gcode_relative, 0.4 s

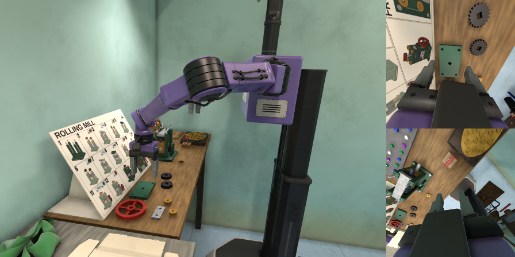R 376 -204 232, 1 1 -100, -67 -75 -1, 40. L 492 267 71, 0 0 -100, -100 10 0, 74. Base. Camera 214 1000 452, 13 -96 -25, -99 -15 4

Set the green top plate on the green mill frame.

T1 G91 G1 X-0.7 Y-0.7 Z0.2 A0.0 B0.0 C0.4 S39.6
T2 G91 G1 X-0.7 Y4.0 Z-15.4 A0.0 B-0.2 C2.2 S73.8
